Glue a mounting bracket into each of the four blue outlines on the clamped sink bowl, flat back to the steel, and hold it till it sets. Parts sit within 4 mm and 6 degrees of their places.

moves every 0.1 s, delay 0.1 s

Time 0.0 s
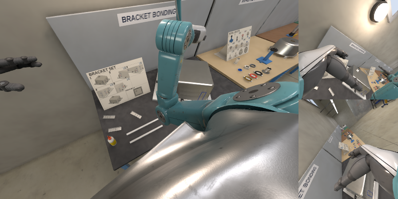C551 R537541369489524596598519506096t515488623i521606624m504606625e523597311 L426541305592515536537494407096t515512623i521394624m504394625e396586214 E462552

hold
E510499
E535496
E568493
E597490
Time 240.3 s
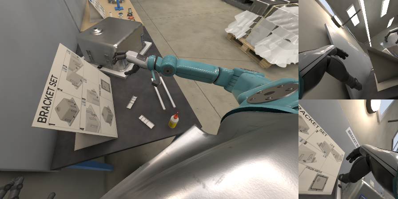C554 R472584356425563520441422522056t515511624i521582626m504582625e590577318 L422597243481540590527590465096t515510624i521396625m504395625e459571131 E465555

R532530517489520492500
R531527517488522487500
R527521516489521484500
R522515514490520481500
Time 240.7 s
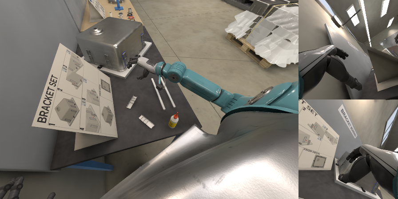C554 R485596363443577529440438550056t515511624i521582626m504582625e587593302 L422597243481540590527590465096t515510624i521396625m504395625e459571131 E465555

R518510512491518480500
R514505510493515482500
R509502506495511486500
R505500503497507491500
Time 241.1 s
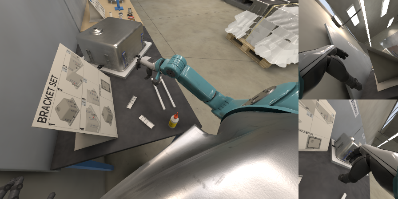C554 R493599367471591529441459569056t515511624i521582626m504582625e580596305 L422597243481540590527590465096t515510624i521396625m504395625e459571131 E465555

hold
hold
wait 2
R499500501
hold
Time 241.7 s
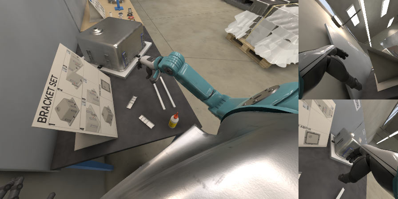C554 R493599367475592529441462571056t515511624i521582626m504582625e578595306 L422597243481540590527590465096t515510624i521396625m504395625e459571131 E465555

hold
hold
R500498500 L500498500
R500492500e500493499 L500493500e501495499
R500483500501500500500e500484498 L501484500e502489498
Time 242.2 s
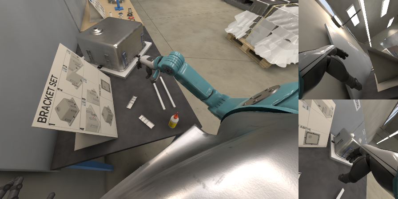C554 R493599368475592529441462571056t515511624i521582626m504582625e578595307 L422597243481540590527590465096t515510624i521396625m504395625e459571131 E465555

R500476499e499479498 L501477499e503485498
R501473499e498478499 L500473499e503483497
R500476500e498478499 L499476500500500500500e502484498
R500479500e499479498 L500479500e502485498
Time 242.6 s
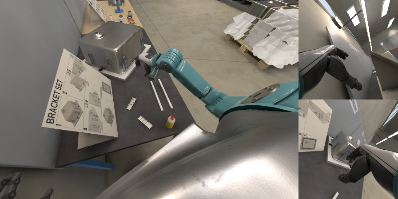C554 R491597371475592529441461571056t515511624i521582626m504582625e575595309 L420595246481540590527590466096t515510624i521396625m504395625e458573133 E465555

R500481500e499480497 L500481500e502486499
R499485500e499481496 L500483500e501487499
R499492500e499485494 L500490500e500490501
R500498500499500500500e499493496
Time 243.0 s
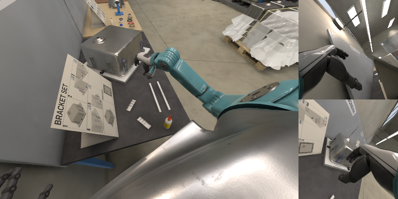C554 R489599373475592529441461571056t515511624i521582626m504582625e573596310 L418597248481540590527590466096t515510624i521396625m504395625e457576135 E465555

hold
L500500501
R500499501
hold
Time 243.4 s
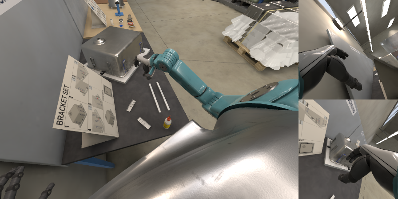C554 R489600373475592529441462571056t515511624i521582626m504582625e573596310 L418597249481540590527590466096t515510624i521396625m504395625e457577135 E465555

B499499501
B496495504
B492488508
B487482513
B483476517
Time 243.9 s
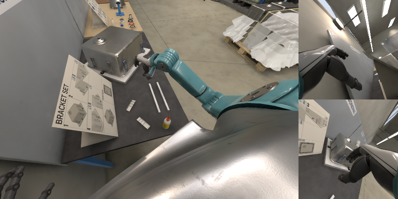C554 R489600374475592529441462571056t515511624i521582626m504582625e574596310 L418597249481540590527590466096t515510624i521396625m504395625e459577135 E465555

B479471521
B475465525
B472460529
B470456532
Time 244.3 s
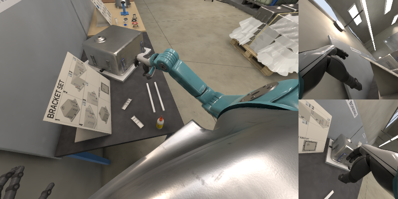C554 R489600374475592529441462571056t515511624i521582626m504582625e575596311 L418597249481540590527590466096t515510624i521396625m504395625e461577135 E465555

B467453534
R500500500 B465450536
B463447538
B462445540
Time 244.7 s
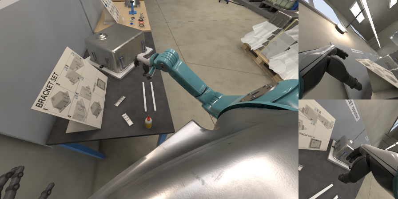C554 R489600374475592529441462571056t515511624i521582626m504582625e575596311 L418597249481540590527590466096t515510624i521396625m504395625e462577134 E465555

B461443541
B461442541
B461442541
B461443541
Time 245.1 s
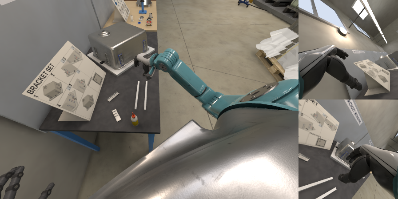C554 R489600373475592529441462571056t515511624i521582626m504582625e575596311 L418597249481540590527590466096t515510624i521396625m504395625e462577134 E465555

B462445540
B464447538
B465450536
B467453534
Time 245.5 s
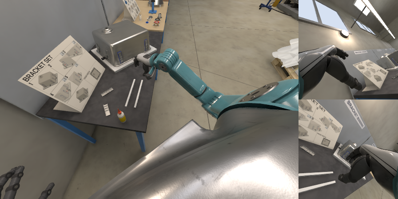C554 R489600373475592529441462571056t515511624i521582626m504582625e575596311 L418597249481540590527590466096t515510624i521396625m504395625e461577134 E465555

B470456532
B473460528
B476466525
B479471521
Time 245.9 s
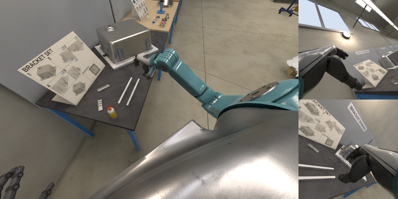C554 R489600373475592529441462571056t515511624i521582626m504582625e574596310 L418597249481540590527590466096t515510624i521396625m504395625e460577134 E465555

B483477517
B487482513
B491488509
B495494505
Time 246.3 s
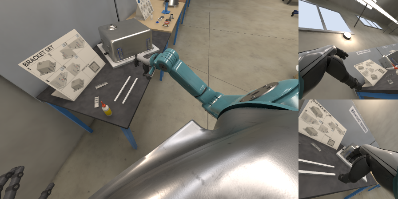C554 R489600373475592529441462571056t515511624i521582626m504582625e573596310 L418597249481540590527590466096t515510624i521396625m504395625e458577135 E465555

B500496503
B504491507
B507481515
B510471524
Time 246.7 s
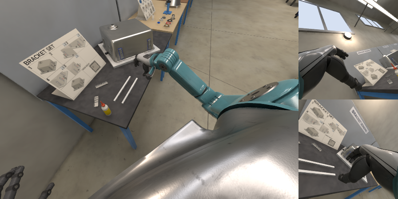C554 R489599374475592529441462571056t515511624i521582626m504582625e574596312 L418598249481540590527590466096t515510624i521396625m504395625e459577136 E465555

B513463531
B516456536
B518449541
B520444546
